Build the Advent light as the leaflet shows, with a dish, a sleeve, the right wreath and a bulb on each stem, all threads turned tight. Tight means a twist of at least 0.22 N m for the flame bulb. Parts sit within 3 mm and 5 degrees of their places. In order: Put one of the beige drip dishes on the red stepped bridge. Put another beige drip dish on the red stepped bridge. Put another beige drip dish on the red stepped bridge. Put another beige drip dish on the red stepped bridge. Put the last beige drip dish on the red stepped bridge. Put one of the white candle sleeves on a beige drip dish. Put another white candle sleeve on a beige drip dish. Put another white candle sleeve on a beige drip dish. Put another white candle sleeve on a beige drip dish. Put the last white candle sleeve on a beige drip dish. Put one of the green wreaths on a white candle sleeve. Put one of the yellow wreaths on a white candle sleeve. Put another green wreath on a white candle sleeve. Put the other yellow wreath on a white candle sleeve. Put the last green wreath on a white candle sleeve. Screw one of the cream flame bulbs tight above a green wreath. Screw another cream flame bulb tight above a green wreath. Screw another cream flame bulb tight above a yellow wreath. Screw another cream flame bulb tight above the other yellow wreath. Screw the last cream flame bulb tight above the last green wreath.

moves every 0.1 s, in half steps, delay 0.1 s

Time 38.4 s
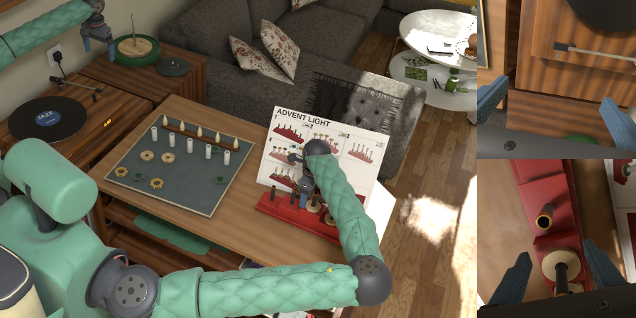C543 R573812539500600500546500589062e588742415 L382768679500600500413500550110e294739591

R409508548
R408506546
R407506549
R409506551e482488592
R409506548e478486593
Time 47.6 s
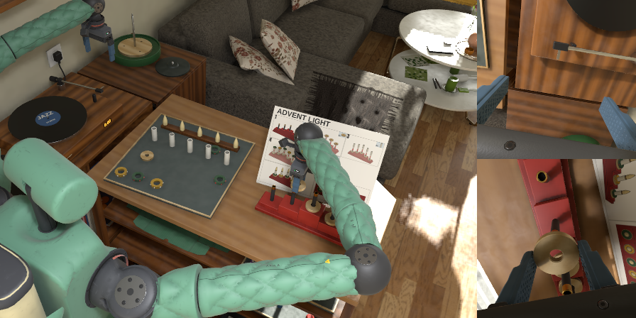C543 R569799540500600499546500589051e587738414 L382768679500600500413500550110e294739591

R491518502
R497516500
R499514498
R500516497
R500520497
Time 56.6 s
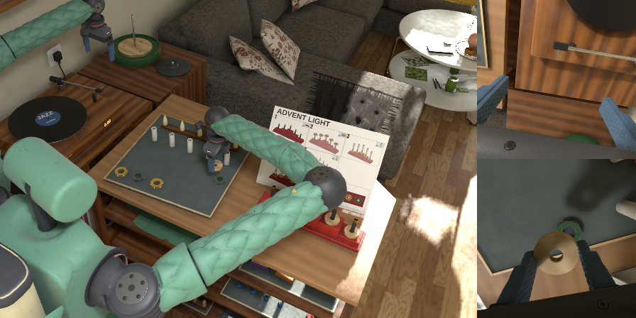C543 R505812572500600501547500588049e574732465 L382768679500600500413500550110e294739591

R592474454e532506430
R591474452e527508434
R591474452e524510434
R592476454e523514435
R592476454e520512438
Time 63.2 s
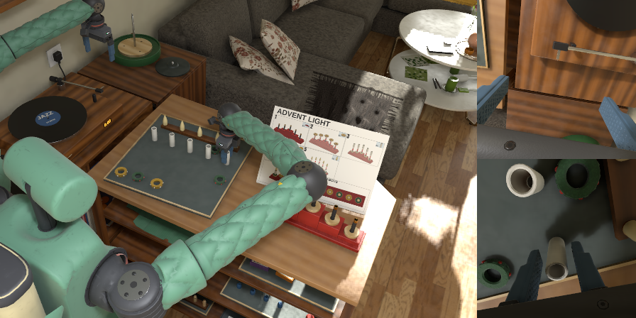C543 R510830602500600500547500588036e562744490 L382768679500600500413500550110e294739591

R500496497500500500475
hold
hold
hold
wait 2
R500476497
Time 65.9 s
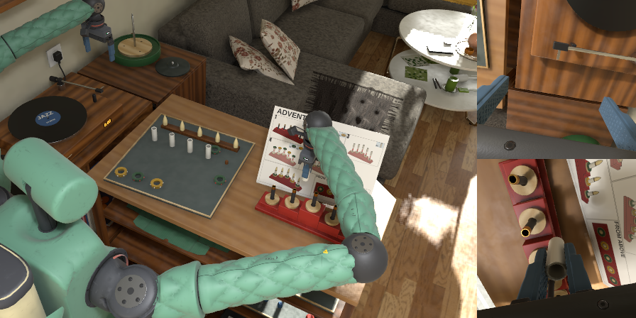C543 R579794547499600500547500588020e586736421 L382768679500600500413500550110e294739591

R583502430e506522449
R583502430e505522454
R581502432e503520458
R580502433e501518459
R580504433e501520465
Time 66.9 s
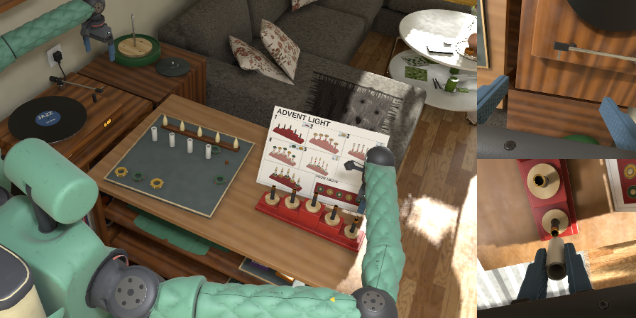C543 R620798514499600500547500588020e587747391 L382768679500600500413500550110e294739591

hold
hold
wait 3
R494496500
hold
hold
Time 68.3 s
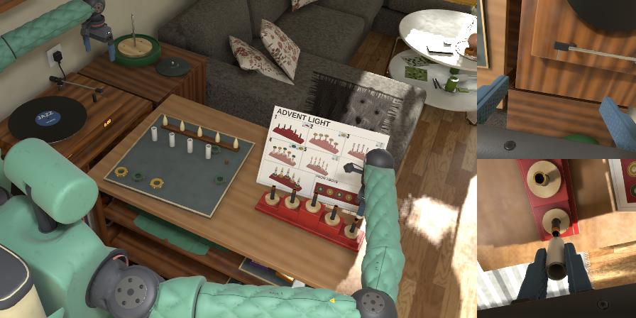C543 R619800514500600500547500588020e587748391 L382768679500600500413500550110e294739591

R493510501
R497512500
R497512500
R499514498
R499516498
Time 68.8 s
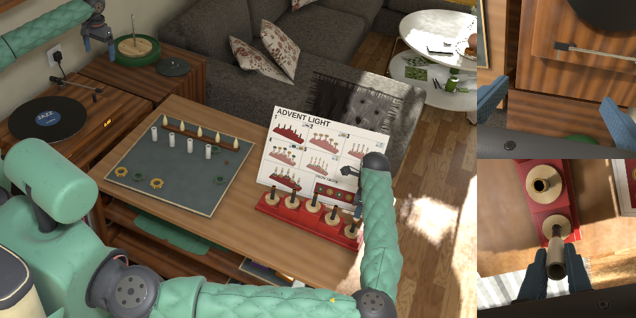C543 R617804515500600500547500588020e588749391 L382768679500600500413500550110e294739591

R499526498
R496536498
R497542497
R499542498
R499536498
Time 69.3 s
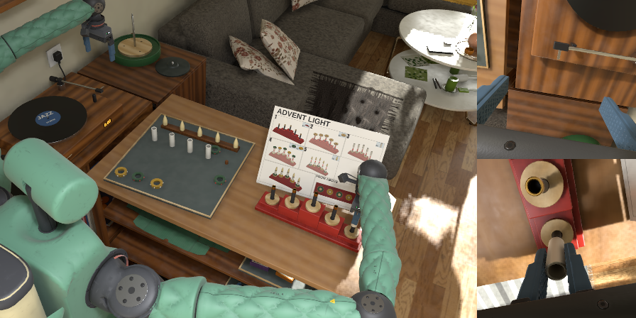C543 R617815515500600500547500588020e588752391 L382768679500600500413500550110e294739591

R499522498e502496517
R497512500e502496517
R497504500500500500512
R499500498
R499498498
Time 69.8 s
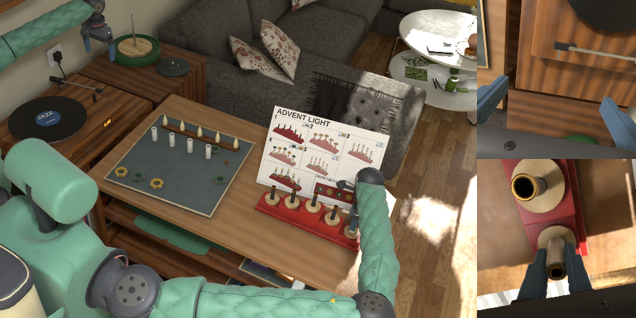C543 R617820515499600500547500588020e588752392 L382768679500600500413500550110e294739591

hold
hold
hold
R499474498
R497448500
R487424506
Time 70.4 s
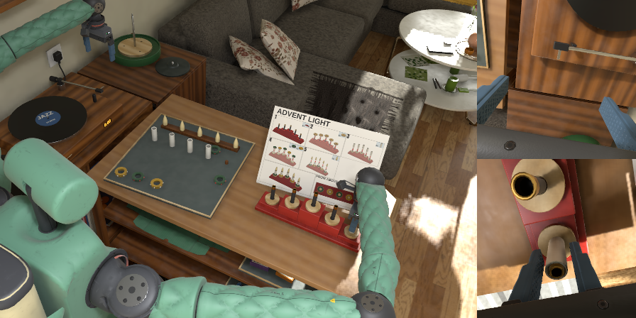C543 R618817515499600500547500588032e588751391 L382768679500600500413500550110e294739591

R472412517500500500504
R449420536e500466540
R430442553e500462555
R418462561499500498500
R415476561
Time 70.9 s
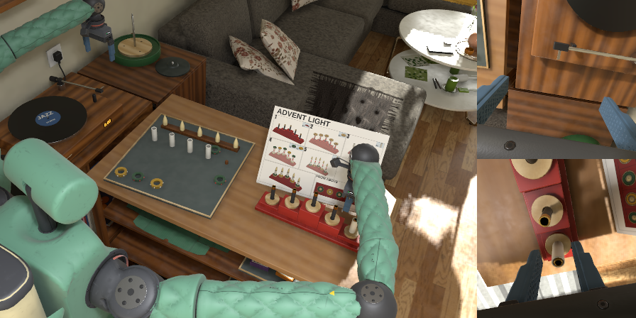C543 R605799524500600500547500588036e588744400 L382768679500600500413500550110e294739591

R414482562
R415486564e498478576
R414494562e495476579
R414500562e493480583
R413506565
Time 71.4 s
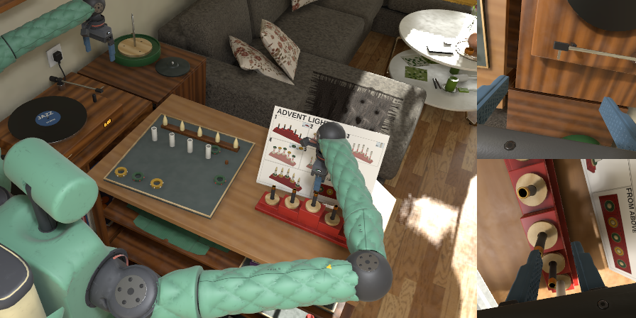C543 R584796540500600500547500588036e587739413 L382768679500600500413500550110e294739591

R415510564
R414516562
R414518562e484492591
R416516562e480490592
R414516562e478496593
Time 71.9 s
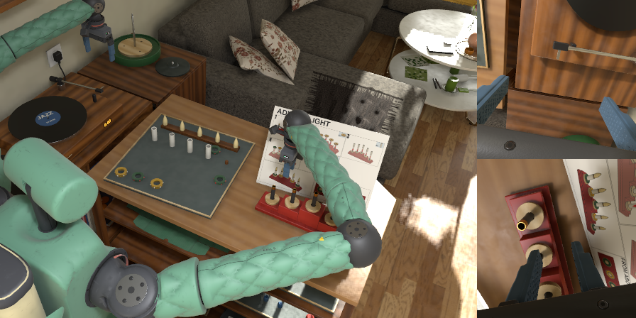C543 R561800558500600499547500588036e585736434 L382768679500600500413500550110e294739591

R415518561e475502596
R416518562e471502597
R418516561e468504594
R415516561e465506594
R414516562e459508599
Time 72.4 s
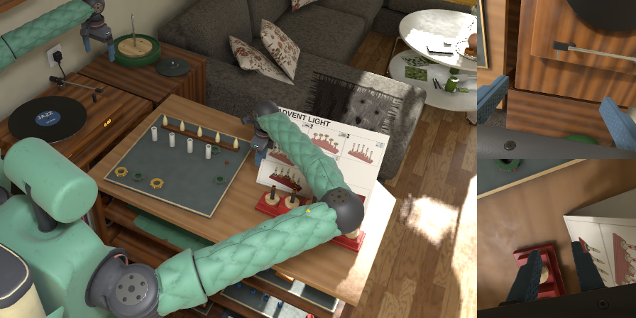C543 R535806578500600499547501588036e576733461 L382768679500600500413500550110e294739591

R416516562e457510596
R416516562e452512595
R418516561e450514592
R415516561e446518593
R416516562e441518591
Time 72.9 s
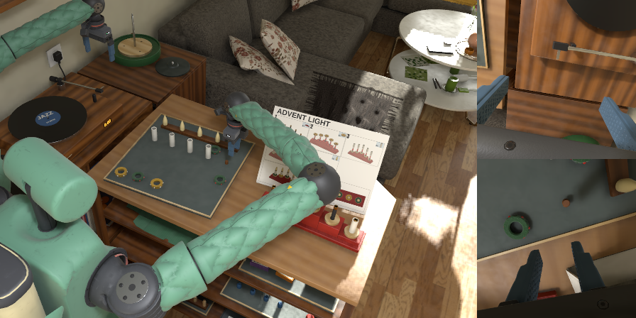C543 R514811594500600499547501588036e566734480 L382768679500600500413500550110e294739591

R422520557
R430520551
R447518536
R466514522
R484506509
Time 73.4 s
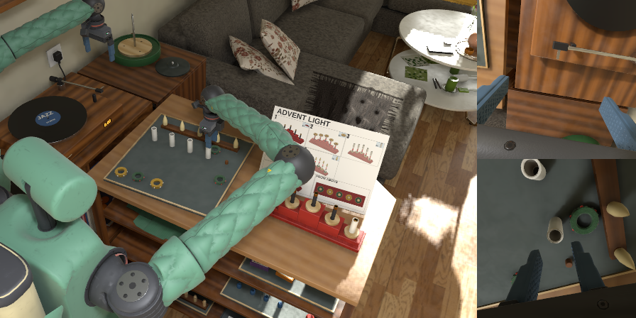C543 R494817609500600499547501588036e553737499 L382769680500600500413500550110e294739591

hold
R502496499
hold
hold
hold
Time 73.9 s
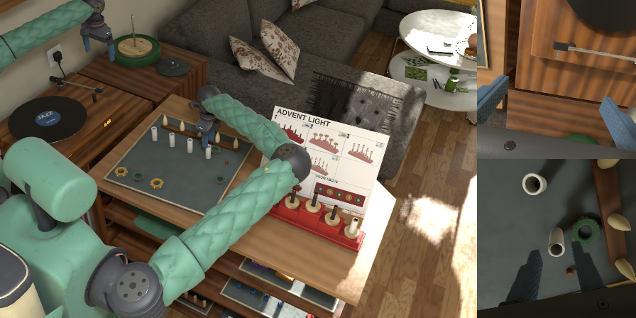C543 R492818611500600500547500588036e551738501 L382768679500600500413500550110e294739591

R503498497
R505498496
hold
R502496496
hold
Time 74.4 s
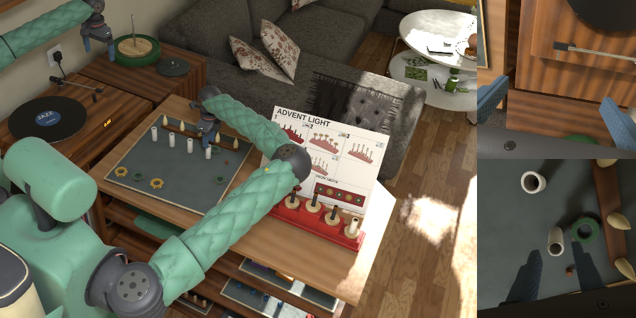C543 R492818611500600500547500588036e552738500 L382768679500600500413500550110e294739591

hold
R500514497
R499530496
R499540496
R500540497
R502534496e490524516
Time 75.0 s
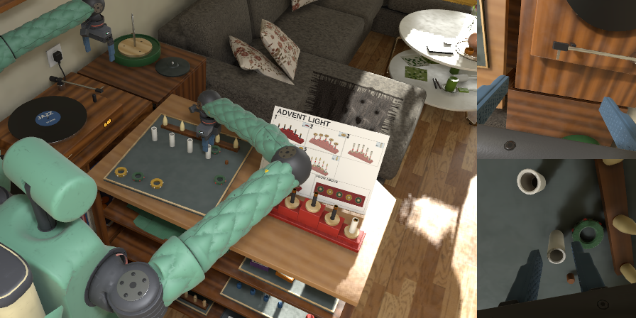C543 R492825610500600500547500588036e552743501 L382768679500600500413500550110e294739591

R502522496
hold
R500500497
R502496499500500500475
hold
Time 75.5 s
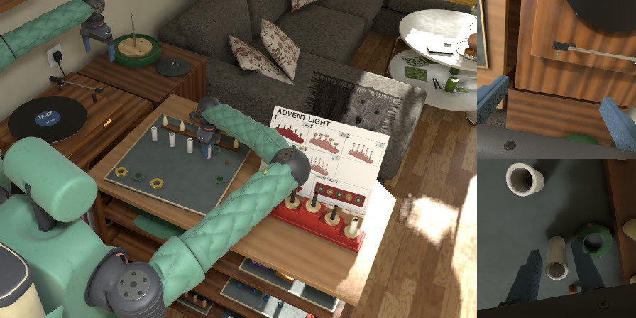C543 R492830610500600500547500588036e552743502 L382768679500600500413500550110e294739591

hold
hold
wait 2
R500476497
R503454495
R523442480
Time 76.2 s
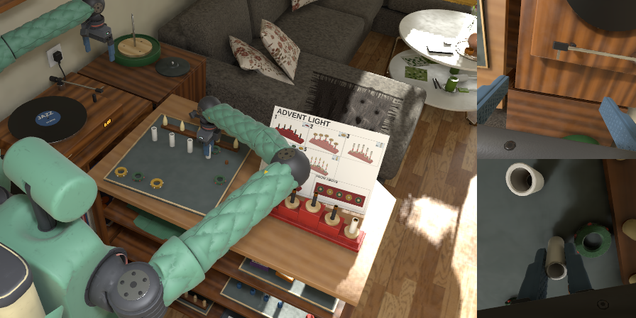C543 R492827610500600500547500588021e552741501 L382768679500600500413500550110e294739591

R545442461
R565450446
R575460440e542488442
R579466436500500500500e542490439
R575466437e540494439
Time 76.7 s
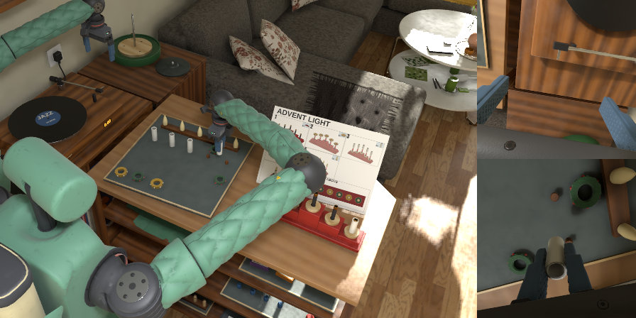C543 R505815600500600500547500588021e562736488 L382768679500600500413500550110e294739591

R578466437e538498437
R578464437e535500437
R579464436e534500433
R581464435e532500433
R575464437e527502437
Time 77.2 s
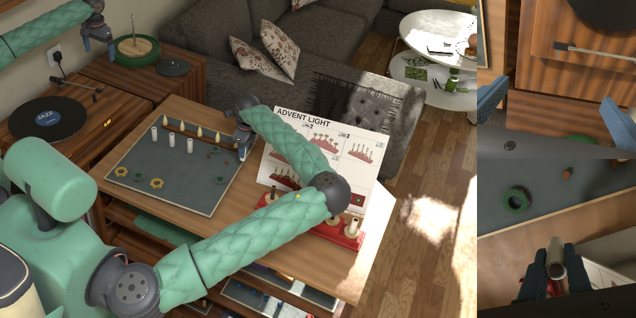C543 R527806583500600500547500588021e574733465 L382768679500600500413500550110e294739591

R578462437e526502435
R577466436e523504438
R578466437e520504438
R578466437e517506440
R578464437e516508439
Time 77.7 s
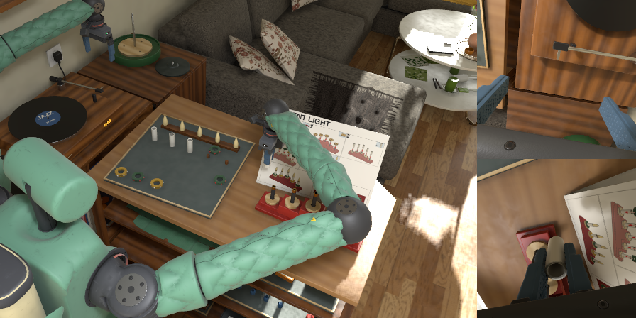C543 R548797566500600500547500588021e581732443 L382768679500600500413500550110e294739591

R578466437e514508440
R578470434e512510441
R581474435e511512443
R582482433e509516444
R581490435e508520448
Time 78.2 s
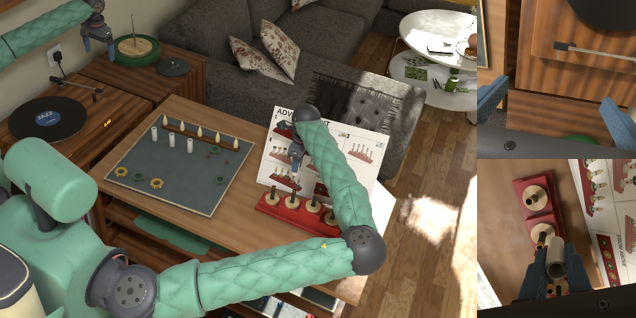C543 R572788547500600500547500589021e586734419 L382768679500600500413500550110e294739591

R584496432e506522447
R581502435e505520451
R578504434
R575510437
R567516446
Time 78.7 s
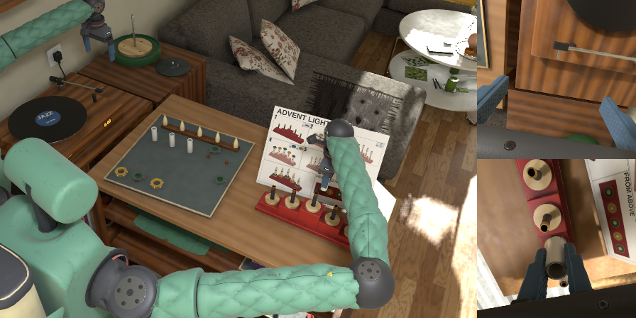C543 R594789529500600500547500588021e587741401 L382768679500600500413500550110e294739591

R550516459
R532512472
R512506487
R502500496
hold
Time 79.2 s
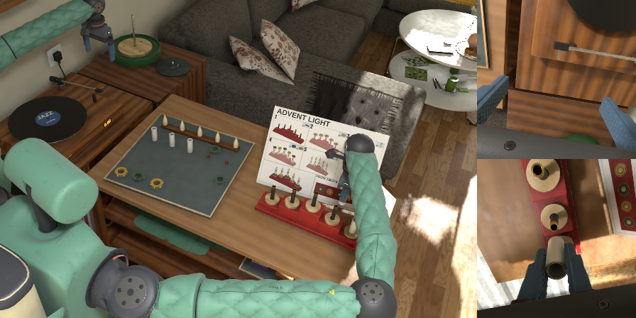C543 R604793522500600500547500588021e588744396 L382768679500600500413500550110e294739591

hold
hold
hold
R497496500
R496496501
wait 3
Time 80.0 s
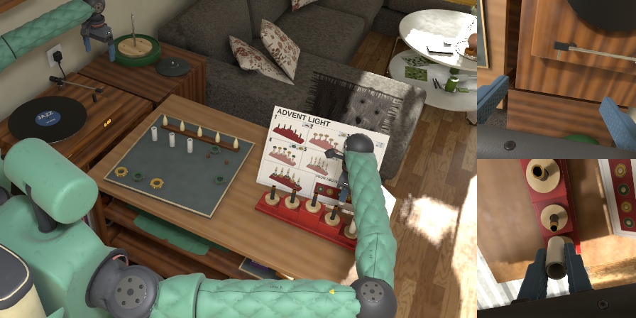C543 R604793522500600500547500588021e588744396 L382768679500600500413500550110e294739591

R494500500
R489504502e500492518
R486508505
R486508505
R489510502
R493510501
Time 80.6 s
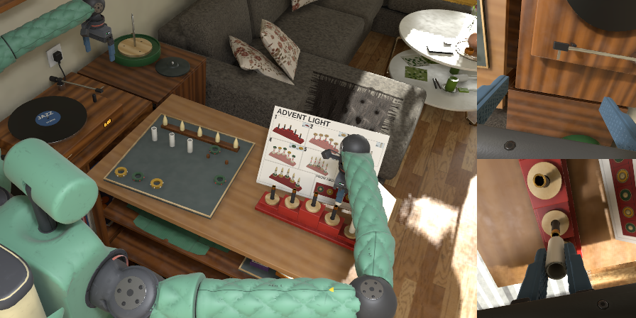C543 R601795523500600500547500588021e588744397 L382768679500600500413500550110e294739591

R497512500
R499514498
R499516498
R499518498
R499526498
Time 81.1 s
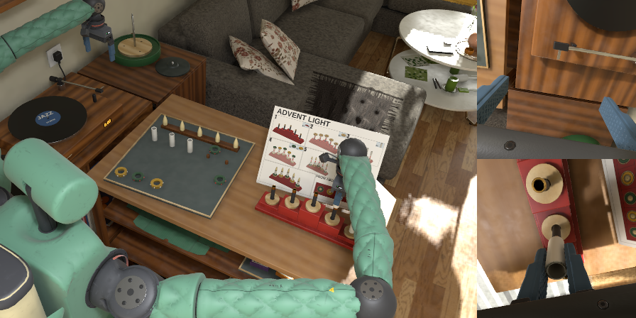C543 R601800524500600500547500588021e588745397 L382768679500600500413500550110e294739591

R499536498
R499542498
R499542498
R499534498e502502514
R497526497
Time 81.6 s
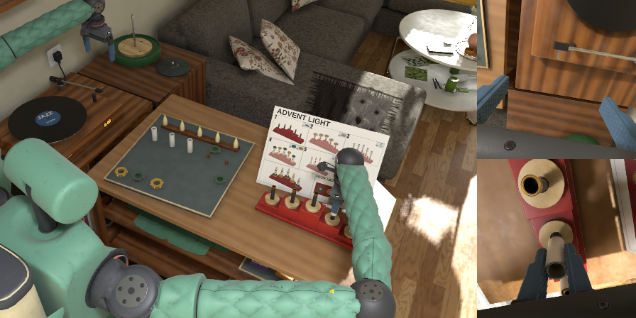C543 R601811524500600500547500588020e588748397 L382768679500600500413500550110e294739591

R497512497
R499506498500500500512
hold
hold
R499498498
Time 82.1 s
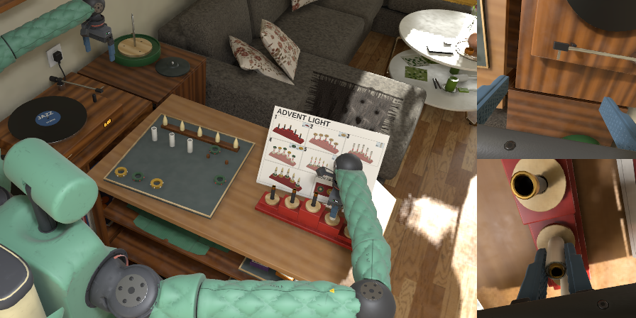C543 R601814524500600500547500588020e588749397 L382768679500600500413500550110e294739591

hold
hold
hold
R499474498
R497450500
R485426508
